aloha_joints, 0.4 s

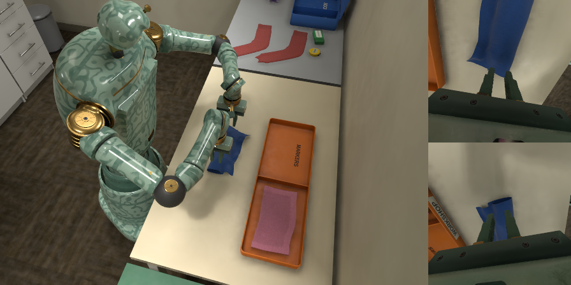R joints 85 22 -83 107 114 -117 34, 448 -52 82, 0 -1 -100, -100 3 0, 22. L joints 77 37 -73 113 115 -122 22, 458 144 82, -1 -1 -100, -100 3 1, 22. Torso joints 234. Base. Camera 640 -749 1091, -17 60 -78, 97 26 -1
[1.350, 0.643, -1.273, 1.969, 2.003, -2.132, 0.390, 0.20, 1.487, 0.389, -1.451, 1.865, 1.988, -2.043, 0.596, 0.20, 0.234, 0.000, 0.000, 0.000]

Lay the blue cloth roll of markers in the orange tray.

[1.352, 0.640, -1.275, 1.968, 2.004, -2.134, 0.393, 0.20, 1.485, 0.392, -1.450, 1.867, 1.986, -2.041, 0.594, 0.20, 0.234, 0.000, 0.027, 0.000]
